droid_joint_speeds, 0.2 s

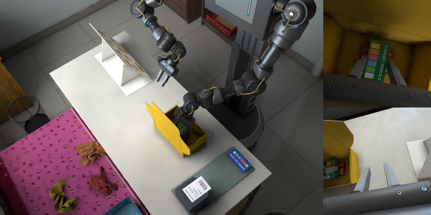R joints 49 33 -93 114 -50 -81 146, 461 -181 177, 64 -6 -76, -10 -100 0, 34. L joints 20 -1 -39 66 1 -64 33, 554 55 55, 38 -4 -92, -9 -100 0, 51. Torso joints 937. Base. Camera 1098 642 1522, -33 -43 -84, -72 69 -7

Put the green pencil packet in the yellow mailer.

[-0.01, 0.00, 0.01, 0.01, -0.01, -0.01, 0.00, 0.70, 0.03, -0.05, -0.02, -0.31, 0.03, 0.26, 0.00, 0.56, 0.000, 0.000, 0.000, 0.00]
